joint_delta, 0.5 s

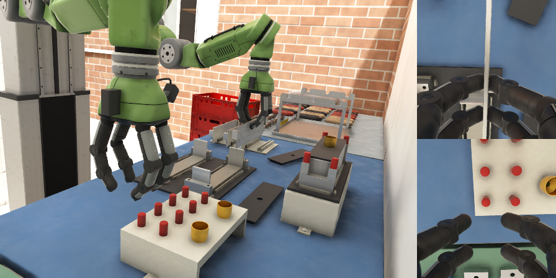R joints 18 33 45 17 38 -115 19, 626 -376 137, 0 -1 -100, 100 2 0, 28, tips 18 -22 146, 18 22 147, -18 22 147, -18 -23 147. L joints -5 24 25 63 58 -145 -116, 599 152 135, 0 0 -100, 100 2 0, 0, tips 18 6 146, 18 -7 146, -18 -7 146, -18 6 146. Torso joints 819. Base. Camera 912 -691 325, -46 85 -27, 87 49 8

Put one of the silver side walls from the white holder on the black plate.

R500499501500501500500500t500500500i500500500m500500500r500501500 L365607446397427598562500t500475485i500537475m500534477r500464475 B500500500
